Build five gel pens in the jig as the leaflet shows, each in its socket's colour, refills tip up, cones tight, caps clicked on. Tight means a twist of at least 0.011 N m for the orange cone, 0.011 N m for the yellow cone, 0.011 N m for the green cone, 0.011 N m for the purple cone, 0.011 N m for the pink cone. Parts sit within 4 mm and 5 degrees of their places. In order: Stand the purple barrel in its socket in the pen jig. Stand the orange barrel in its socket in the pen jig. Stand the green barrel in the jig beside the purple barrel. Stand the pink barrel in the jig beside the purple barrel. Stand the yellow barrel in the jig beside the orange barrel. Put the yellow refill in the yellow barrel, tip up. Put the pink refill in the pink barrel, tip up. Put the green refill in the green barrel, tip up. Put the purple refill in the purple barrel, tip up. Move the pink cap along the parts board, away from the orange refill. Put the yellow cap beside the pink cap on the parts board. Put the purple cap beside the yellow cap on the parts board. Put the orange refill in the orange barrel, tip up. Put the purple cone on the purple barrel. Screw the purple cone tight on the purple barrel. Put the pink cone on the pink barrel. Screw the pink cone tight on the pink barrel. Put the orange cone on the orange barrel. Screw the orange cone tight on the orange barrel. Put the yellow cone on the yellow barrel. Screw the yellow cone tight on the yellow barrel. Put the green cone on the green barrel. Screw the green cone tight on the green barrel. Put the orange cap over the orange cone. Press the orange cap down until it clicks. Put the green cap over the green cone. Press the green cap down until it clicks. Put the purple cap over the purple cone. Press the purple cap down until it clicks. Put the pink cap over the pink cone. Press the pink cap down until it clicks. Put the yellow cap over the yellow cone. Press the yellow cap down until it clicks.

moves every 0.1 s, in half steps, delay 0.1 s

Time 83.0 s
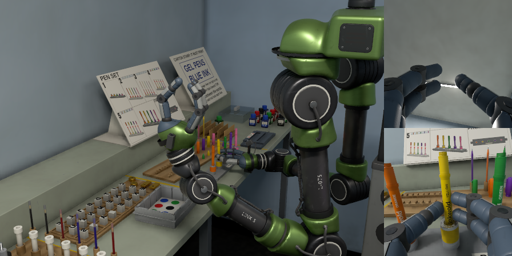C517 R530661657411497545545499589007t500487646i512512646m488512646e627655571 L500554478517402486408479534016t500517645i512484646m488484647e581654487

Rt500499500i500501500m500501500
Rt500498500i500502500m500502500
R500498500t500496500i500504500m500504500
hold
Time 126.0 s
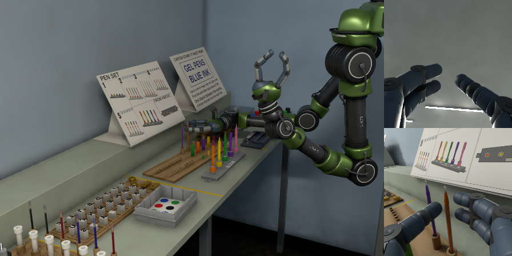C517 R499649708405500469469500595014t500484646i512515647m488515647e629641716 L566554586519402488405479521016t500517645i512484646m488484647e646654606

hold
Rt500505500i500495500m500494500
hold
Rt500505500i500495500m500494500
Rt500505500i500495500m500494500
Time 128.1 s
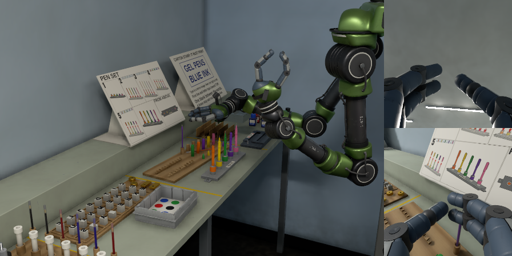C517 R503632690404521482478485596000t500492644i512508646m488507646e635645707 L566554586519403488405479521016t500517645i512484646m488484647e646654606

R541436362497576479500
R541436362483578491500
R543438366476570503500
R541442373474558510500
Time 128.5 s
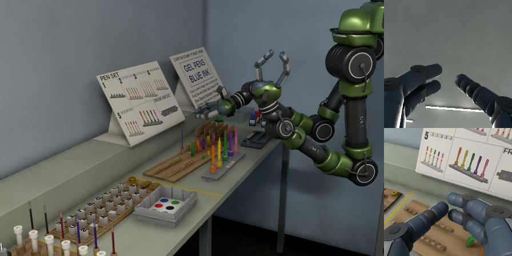C517 R510622667409536521516483597000t500492644i512508646m488506646e635645690 L566554586519403488405479521016t500517645i512484646m488484647e646654606

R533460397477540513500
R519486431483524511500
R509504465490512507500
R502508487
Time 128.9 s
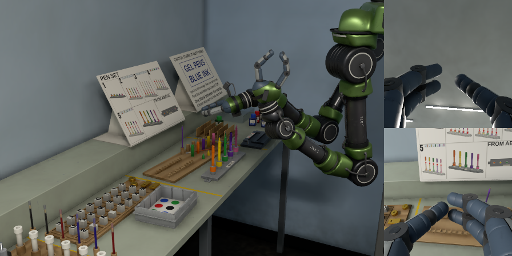C517 R515615649416535541543498590000t500492644i512508646m488506646e634641677 L566554586519403488405479521016t500517645i512484646m488484647e646654606

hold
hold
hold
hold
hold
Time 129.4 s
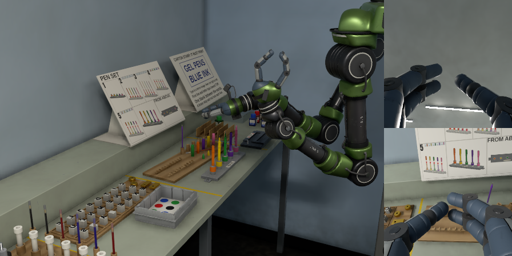C517 R515616647416535542545500589000t500492644i512508646m488506646e634641676 L566554586519402488405479521016t500517645i512484646m488484647e646654606

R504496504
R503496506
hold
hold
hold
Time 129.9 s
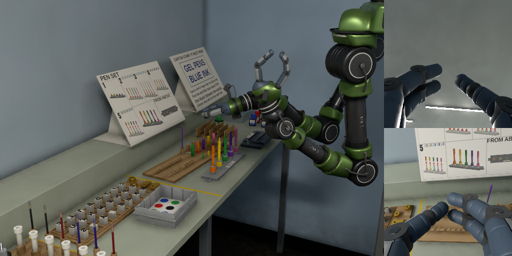C517 R515616648416535542545500590000t500492644i512508646m488506646e634641676 L566554586519402488405479521016t500517645i512484646m488484647e646654606

R491508519503494494500
R478520542506484486500t500498501i500502500m500502500
R460534575512468481500t500495501i500505500m500506500
R448542600515450484500t500492501i500507500m500508500
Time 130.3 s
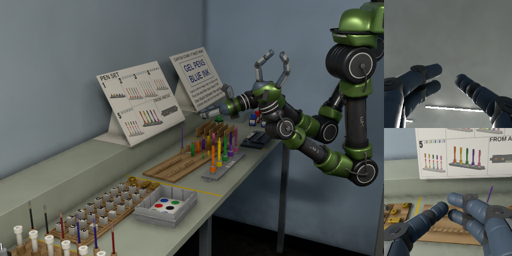C517 R513618650416537540542497591000t500492644i512508646m488507646e633641678 L566554586519402488405479521016t500517645i512484646m488484647e646654606

R444540625514434498500m500507501
R449534642509426516500
R464528653500428535500
R480530659491436546500m500501500
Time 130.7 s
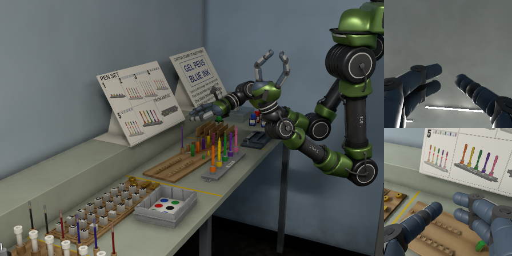C517 R504625668409538514510487599013t500484645i512514646m488514647e631643692 L566554586519402489405479521016t500517645i512484646m488484647e646654606

R500544654481448550500
R514560642475458547500
R511580604474468537500
R499592564479478525500
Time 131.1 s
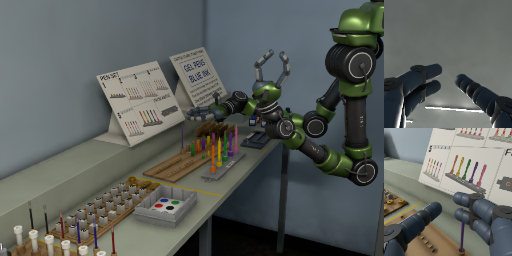C517 R502634696403510477477495597014t500484645i512515646m488515647e635645708 L566554586519402489405479521016t500517645i512484646m488484647e646654606

R488586525488488514500
R483568505
R489540497
hold
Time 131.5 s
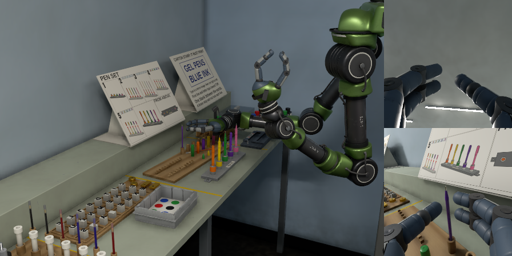C517 R500648701405500470470500595014t500484645i512515646m488515647e632643713 L566554586519402488405479521016t500517645i512484646m488484647e646654606

R500504497500500500500
R501500499
hold
hold
hold
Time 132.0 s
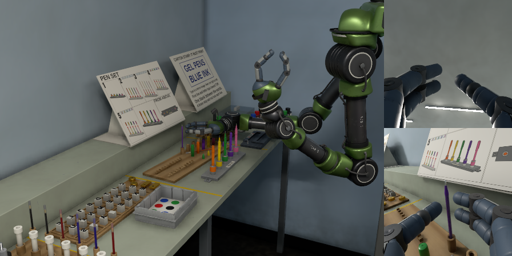C517 R499649700405500470470500595014t500484645i512515646m488515647e631642713 L566554586519402488405479521016t500517645i512484646m488484647e646654606

hold
R501498499
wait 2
R489498494
R476498489
R467498487
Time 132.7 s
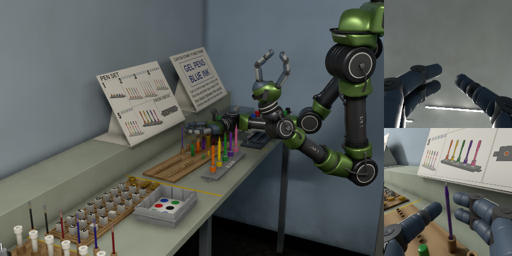C517 R498649700405500470470500595014t500484645i512515646m488515647e630642713 L566554586519402488405479521016t500517645i512484646m488484647e646654606

R469500487
R479500492
hold
hold
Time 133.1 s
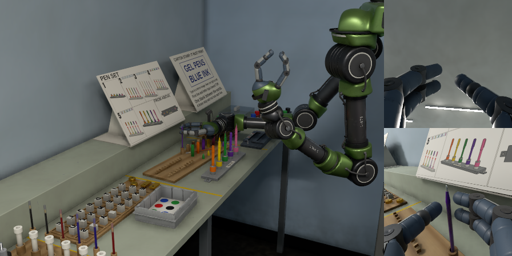C517 R493649698405500470470500595014t500484645i512515646m488515647e625639713 L566554586519402488405479521016t500517645i512484646m488484647e646654606

hold
Rt500504500i500496500m500496500
Rt500505500m500495500
Rt500505500i500496500m500495500
Rt500505500i500495500m500495500
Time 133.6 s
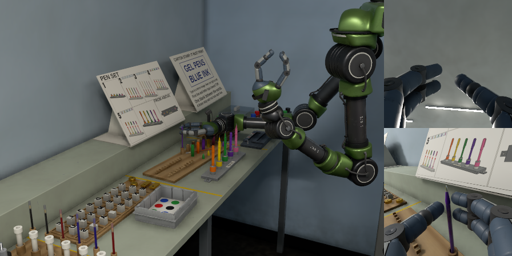C517 R493649698405500470470500595007t500487646i512512646m488512647e625638713 L566554586519402488405479521016t500517645i512484646m488484647e646654606

Rt500505500i500495500m500495500
Rt500501500m500499500
Rt500503499i500499499m500498499
Rt500503498
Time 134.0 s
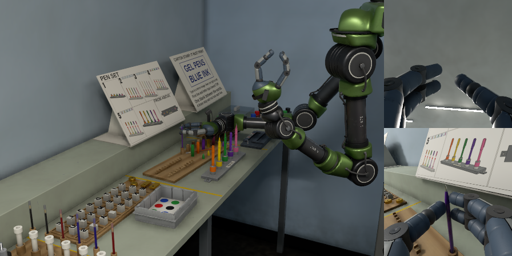C517 R493649698405500470470500595003t500489646i512509647m488510647e625638713 L566554586519402488405479521016t500517645i512484646m488484647e646654606

hold
hold
R503494500
R503476500
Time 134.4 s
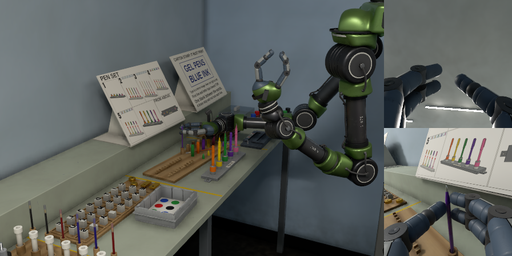C517 R493649698405500470470500595003t500490645i512510647m488510647e625638713 L566554586519402488405479521016t500517645i512484646m488484647e646654606

R503454500
R503434500
R506424500499500499500
R524422494499506496500
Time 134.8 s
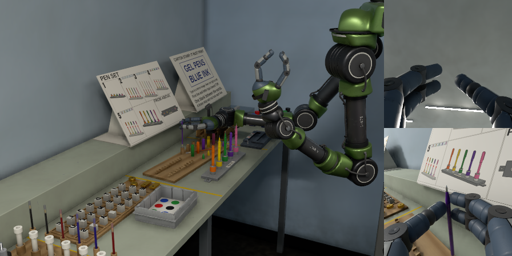C517 R493642698405500470470500595003t500490645i512511647m488510647e625639713 L566554586519402488405479521016t500517645i512484646m488484647e646654606

R549424488499516493500
R582432477499534484500
R605434469498550477500
R618438465498562472500
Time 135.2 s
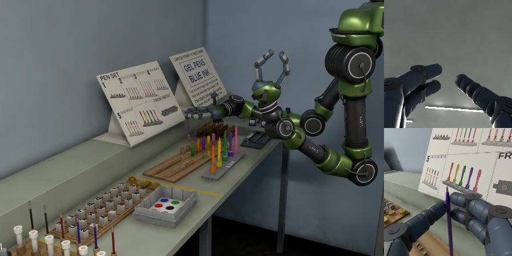C517 R501630696402507481481501598003t500490645i512511647m488510647e633644710 L566554586519402489405479521016t500517645i512484646m488484647e646654606

R618436465497568470500
R615438468496568471500
R616436470497566473500
R614442474497562476500
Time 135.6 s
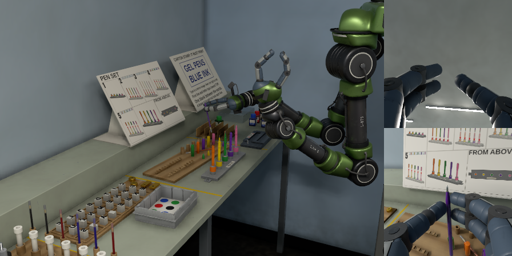C517 R520621690405524518519502598003t500490645i512511647m488510647e650651701 L567554586519403488405479521016t500517645i512484646m488484647e646654606

R591462484497548481500
R558488493498532489500
R528504498
R511506500
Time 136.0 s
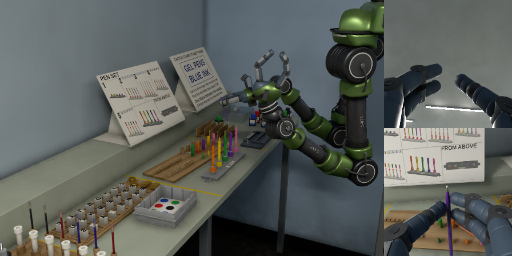C517 R535615688415534541543501590003t500490645i512511647m488510647e654652696 L566554586519403488405479521016t500517645i512484646m488484647e646654606

hold
hold
Rt500501500i500497499m500497499
hold
R504504499501500499500
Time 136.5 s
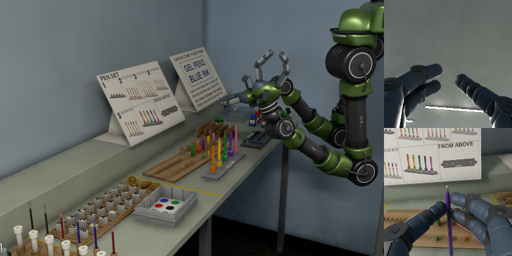C517 R535616688416534542545500590003t500490645i512511647m488510647e654653695 L566554586519402488405479521016t500517645i512484646m488484647e646654606

R507514496506500497500
R510520493506498497500
R509522495
R506518497
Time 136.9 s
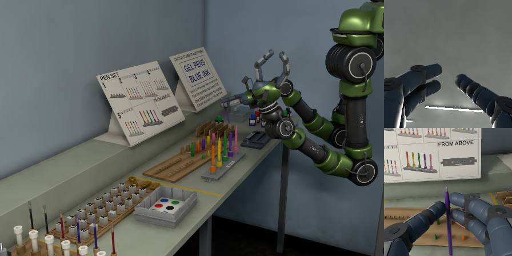C517 R536618687416534542544498590003t500489646i512510646m488509647e656653695 L566554586519402488405479521016t500517645i512484646m488484647e646654606

R501514501
R499510501
R497510503
R503508500503500503500
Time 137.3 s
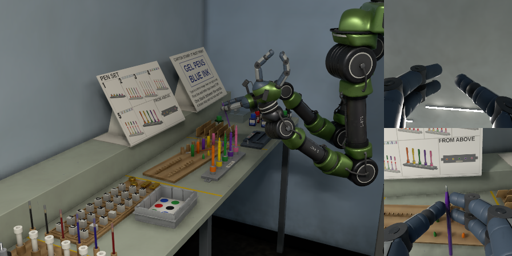C517 R536621687416534542544497590003t500489646i512510646m488509647e657653696 L566554586519402488405479521016t500517645i512484646m488484647e646654606

R510504496507500510500
R522502491510500520500
R530500486516500532500
R533500486516500532500
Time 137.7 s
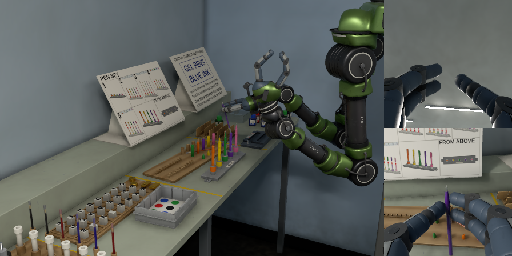C517 R536622687415531543544496590003t500489646i512510646m488509647e661654696 L566554586519402488405479521016t500517645i512484646m488484647e646654606

hold
hold
hold
hold
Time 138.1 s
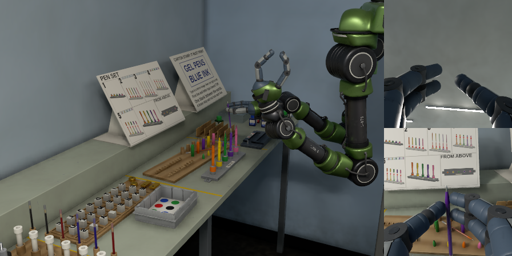C517 R541621685412514544544496590003t500489646i512510646m488509647e669655698 L567554586519403488405479521016t500517645i512484646m488484647e646654606

R503500500
R504500499501500504500
R513504496507500513500
R522512491510500520500
